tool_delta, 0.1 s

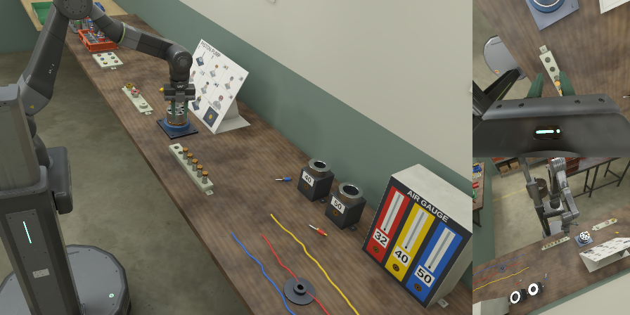R -155 742 1276, 0 100 0, 98 0 20, 32. Base. Camera 911, 5 58 81, 100 -8 0

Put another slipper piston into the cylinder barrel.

R457508533499499506500 B500500500
